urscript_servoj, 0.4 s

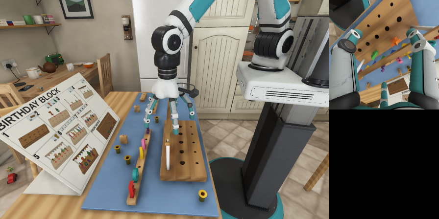R joints -45 28 104 -1 48 32, 434 370 168, 0 -2 -100, 97 23 0, 158, tips 0 -85 147, 83 -27 147, 52 71 147, -52 71 147, -84 -27 147. Torso joints 766. Base. Camera 311 825 473, 25 -83 -51, -96 -27 -2
servoj([-0.7844, 0.4941, 1.8190, -0.0191, 0.8383, 0.5663])
rq_move(0)
set_thumb([0.000, -0.085, 0.147])
set_index([0.083, -0.027, 0.147])
set_middle([0.052, 0.071, 0.147])
set_ring([-0.052, 0.071, 0.147])
set_little([-0.084, -0.027, 0.147])
set_torso([0.766])
set_base([0.000, 0.000, 0.0000])

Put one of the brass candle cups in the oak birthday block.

servoj([-0.7727, 0.4981, 1.7576, 0.0194, 0.8940, 0.2105])
rq_move(47)
set_thumb([0.000, -0.073, 0.147])
set_index([0.067, -0.022, 0.147])
set_middle([0.042, 0.058, 0.147])
set_ring([-0.042, 0.057, 0.147])
set_little([-0.067, -0.022, 0.147])
